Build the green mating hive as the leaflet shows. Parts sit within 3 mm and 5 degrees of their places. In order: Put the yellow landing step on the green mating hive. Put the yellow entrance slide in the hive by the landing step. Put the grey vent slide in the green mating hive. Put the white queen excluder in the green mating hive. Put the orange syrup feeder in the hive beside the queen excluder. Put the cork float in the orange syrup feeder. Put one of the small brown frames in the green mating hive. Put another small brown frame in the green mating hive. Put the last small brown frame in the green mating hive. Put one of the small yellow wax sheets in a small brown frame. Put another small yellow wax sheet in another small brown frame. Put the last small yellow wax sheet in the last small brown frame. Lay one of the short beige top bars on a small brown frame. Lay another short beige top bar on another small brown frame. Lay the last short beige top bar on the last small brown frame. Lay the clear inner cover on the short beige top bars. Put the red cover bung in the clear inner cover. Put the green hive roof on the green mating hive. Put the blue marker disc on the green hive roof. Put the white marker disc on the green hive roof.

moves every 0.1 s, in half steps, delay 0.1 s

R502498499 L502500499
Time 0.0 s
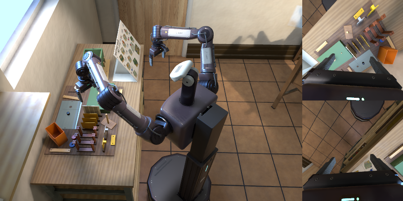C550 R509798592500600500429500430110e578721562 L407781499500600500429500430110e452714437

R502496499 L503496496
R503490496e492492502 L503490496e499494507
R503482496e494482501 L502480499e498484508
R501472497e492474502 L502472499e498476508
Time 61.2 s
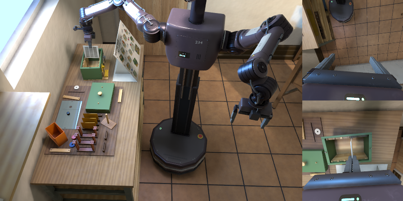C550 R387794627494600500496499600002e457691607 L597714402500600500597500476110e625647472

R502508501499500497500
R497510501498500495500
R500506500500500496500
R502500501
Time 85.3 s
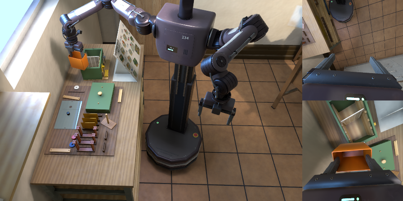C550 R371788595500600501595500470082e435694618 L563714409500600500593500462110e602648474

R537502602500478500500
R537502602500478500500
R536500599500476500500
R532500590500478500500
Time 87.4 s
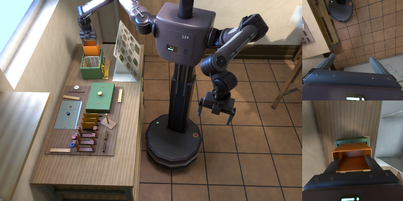C550 R384799637500600500600500504082e449690628 L563714409500600500593500462110e602647474

hold
hold
R503498503
hold
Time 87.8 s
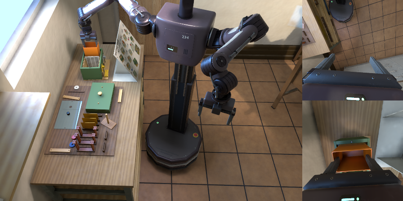C550 R385801637500600500600500504082e448691628 L563714409500600500593500462110e602647474

hold
R502514500
R502532500
R502544499
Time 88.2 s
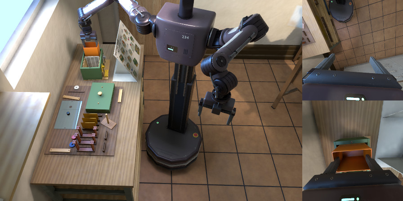C550 R385803637500600500600500504082e447693628 L564714409500600500593500462110e602647474

R502550500
R504556501
R504556501
R502548500
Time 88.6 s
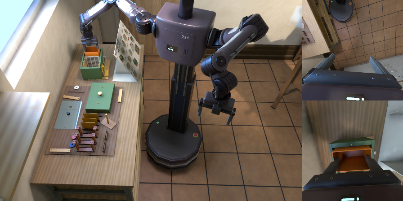C550 R385816637501600500600499504082e443700626 L563714409500600500593500462110e602647474

R502538500
R504526501
R503516503
R502508500
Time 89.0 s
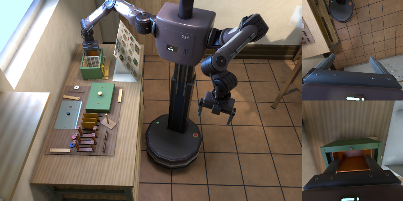C550 R385823637500600500600500504082e441704624 L563714409500600500593500462110e602647474

hold
hold
hold
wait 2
R503500503
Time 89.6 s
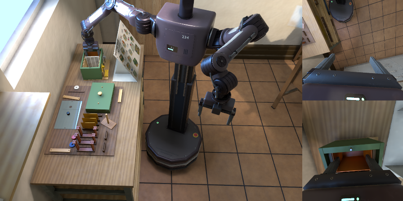C550 R385825637500600500600500504082e441705624 L563714409500600500593500462110e602647474

hold
hold
R503500503500500502490
hold
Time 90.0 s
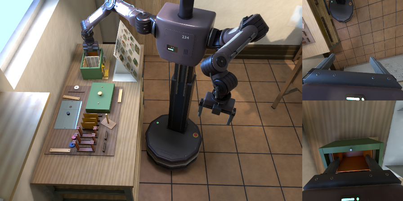C550 R385825637500600500600500504082e441705624 L563714409500600500593500462110e602647474

hold
hold
hold
hold
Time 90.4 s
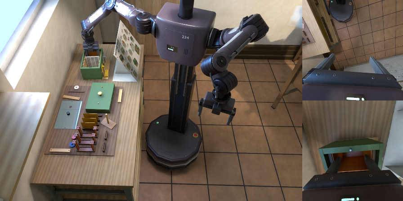C550 R385825637500600500600500504072e441705624 L563714409500600500593500462110e602647474

hold
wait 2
R502498500
R502498500
hold
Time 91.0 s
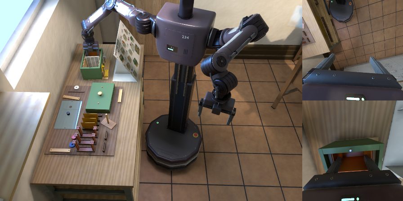C550 R385825637500600500600500504072e441705624 L563714409500600500593500462110e602647474

hold
R502474500
R502448499e516472512
R508426492
R511416478498498500497
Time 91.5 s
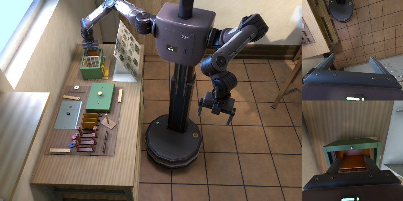C550 R384819637500600500600500504072e443702625 L563714409500600500593500462110e602647474

R519440449498490500500
R527476416500482500500
R531496398500480500500
R531502396500480498492e500500500
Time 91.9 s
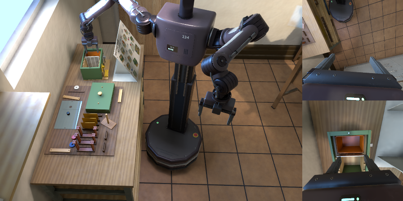C550 R389807623499600500599501513069e449692629 L564714409500600500593500462110e602647474

R533502397500480498500
R534502395498480500496
R535502397498480500500
R533500397500480500497
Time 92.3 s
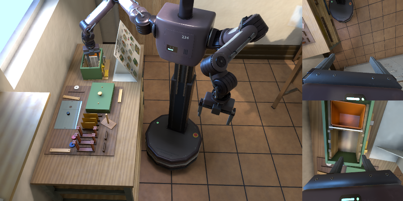C550 R395808600500600500596500528057e447692627 L563714409500600500593500462110e602647474

R534500395500480500500e468514478
R532502395498480500496e465518475
R533502397498480500500e462520470
R533500399500480500496
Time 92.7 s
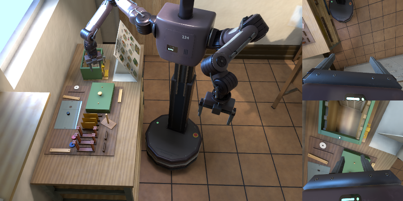C550 R402808577500600500591500542050e440695622 L563714409500600500593500462110e602647474

R533500397500480500500
R533500397500480500496
R535502397500480500500
R534500395500480500497
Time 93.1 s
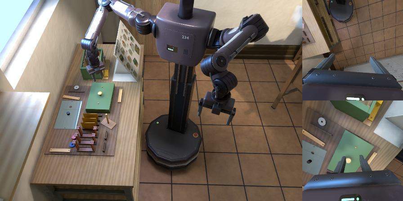C550 R408809557500600500584500554042e432698614 L563714409500600500593500462110e602647474

R533500397500480500500
R531500396498480500496
R533500399498482500500
R533500397500482502496
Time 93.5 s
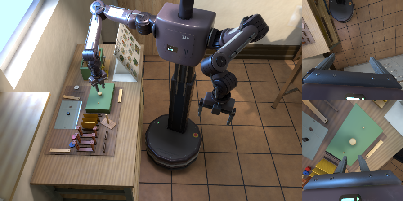C550 R415809534500600500575499566035e421703598 L563714409500600500593500462110e602647474

R533500397500480502500
R533500399500480500497
R531500407500482500500e487512400
R528500416500484500500
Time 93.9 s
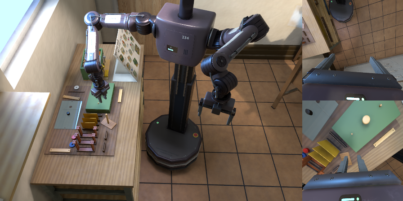C550 R422810508500600500563500578028e415708572 L563714409500600500593500462110e603647474

R522498435500488500500
R517500455500490500500
R512498466498492500500
R510498474498494500497
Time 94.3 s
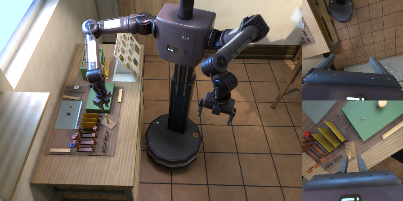C550 R426810495500600501556499583028e415710560 L564714409500600500593500462110e603647474

R507498487
hold
hold
hold
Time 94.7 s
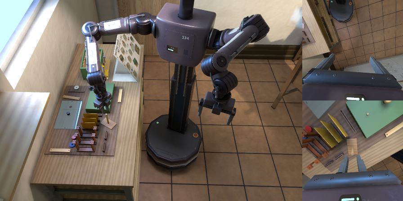C550 R427810492500600500554500584025e415710558 L563714409500600500593500462110e603647474

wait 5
R501500502
hold
hold
hold
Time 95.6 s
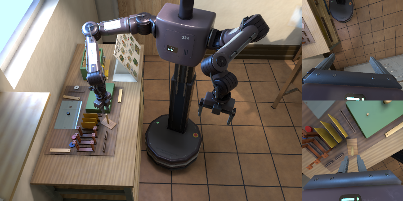C550 R427811492500600500554500584025e415710558 L563714409500600500593500462110e603647474

R502516500
R504534499
R504540501
R502538500
